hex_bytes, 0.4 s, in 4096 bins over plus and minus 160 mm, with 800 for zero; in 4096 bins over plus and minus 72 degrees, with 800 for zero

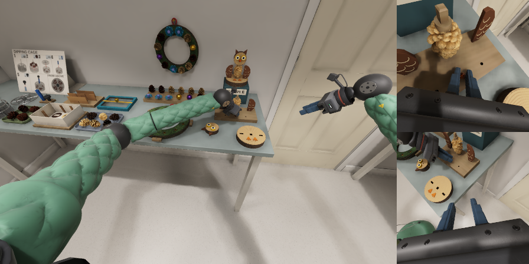R 468 399 578, -49 74 46, 69 0 73, 34. L 219 546 759, 51 75 43, 64 0 -77, 13. Base. Camera 586, 0 67 74, 100 0 0

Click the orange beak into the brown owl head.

800800800800800800B1481F8007E3800800800FFF800800800
